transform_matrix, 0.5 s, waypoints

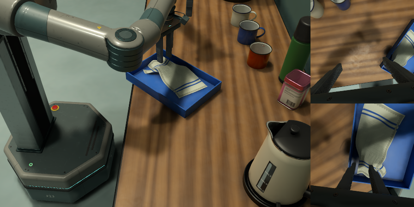R 578 -30 849, 1 0 -100, -63 -78 0, 40. L 665 129 996, 0 0 -100, 0 -100 0, 128. Camera 633 -1077 1624, -6 71 -70, 100 8 0
right matrix: 0.776 -0.631 0.005 0.578 -0.631 -0.776 0.000 -0.030 0.004 -0.003 -1.000 0.849; gripper: 0.040
left matrix: 1.000 0.002 -0.003 0.665 0.002 -1.000 0.000 0.129 -0.003 0.000 -1.000 0.996; gripper: 0.128

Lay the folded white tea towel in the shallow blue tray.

right matrix: 0.778 -0.628 0.006 0.542 -0.628 -0.778 0.006 -0.075 0.001 -0.008 -1.000 0.892; gripper: 0.100
left matrix: 1.000 0.002 -0.002 0.666 0.002 -1.000 0.000 0.128 -0.002 0.000 -1.000 0.995
